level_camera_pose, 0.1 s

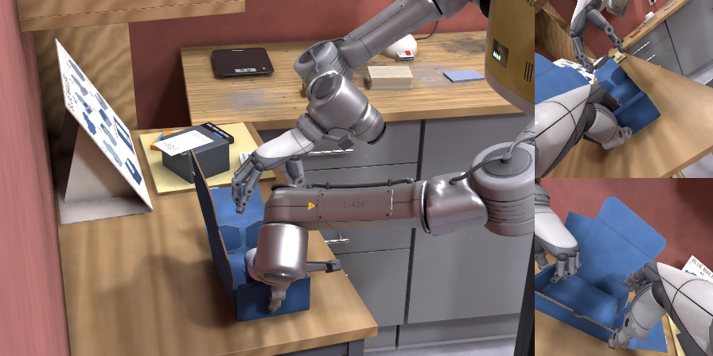R -1 784 1356, -12 99 -3, -97 -12 -20, 94, tips 10 -3 134, 25 108 136, 6 105 136, -11 106 131. L 0 880 1183, -3 99 13, 23 14 -96, 3, tips 17 -42 133, 25 -62 135, 6 -62 135, -12 -63 130. Base. Camera 911, 0 47 88, 100 1 0
R500696589488599497403488480094t500500500i500500500m500500500r500500500 L500720546497599513523514404003t500500500i500500500m500500500r500500500 B500500500

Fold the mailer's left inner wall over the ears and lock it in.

R501695587487599496404486477087t500503500i500496500m500496500r500496500 L500722546497599513523514404000t502479491i498512495m500507498r500501500
